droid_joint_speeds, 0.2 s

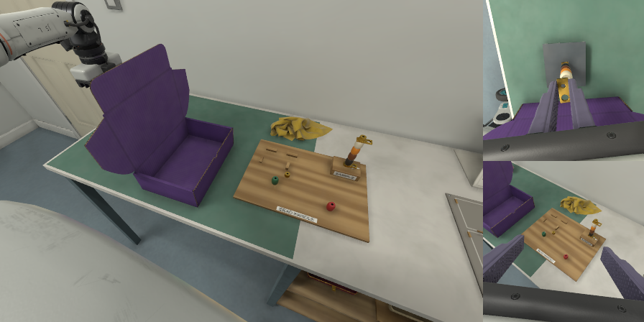R joints 72 62 -20 134 -82 89 35, 397 -168 428, 57 52 -64, 61 -78 -9, 128. L joints 110 65 -120 48 -76 87 81, 465 636 181, 0 0 -100, 98 19 0, 17. Torso joints 386. Base. Head 27 47. Camera 142 36 555, 61 31 -73, 45 -89 0

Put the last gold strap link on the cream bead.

[-0.01, 0.00, 0.00, -0.01, -0.01, 0.00, -0.01, 0.00, -0.08, -0.11, 0.02, -0.18, 0.06, -0.01, -0.07, 1.00, 0.000, 0.000, 0.000, 0.00, 0.00, 0.00]
